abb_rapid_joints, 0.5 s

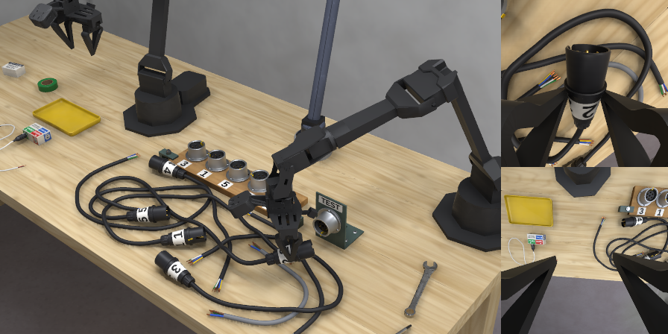R joints 1 -19 91 -1 110 1, 300 -471 320, -3 -2 -100, 1 100 -2, 66. L joints 40 26 83 -9 70 -12, 439 187 69, 10 10 -99, 82 56 14, 35. Camera 1398 772 1069, -67 -47 -57, -55 84 -5
T_ROB_R: MoveAbsJ [0.7,-18.6,90.6,-1.3,109.6,1.0], vmax, fine, tool0;
T_ROB_R: g_MoveTo 66.0;
T_ROB_L: MoveAbsJ [40.3,26.4,82.9,-8.7,70.3,-12.3], vmax, fine, tool0;
T_ROB_L: g_MoveTo 35.2;

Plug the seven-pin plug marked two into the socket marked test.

T_ROB_L: MoveAbsJ [42.6,24.4,87.2,-13.8,72.5,23.8], vmax, fine, tool0;
T_ROB_L: g_MoveTo 30.8;
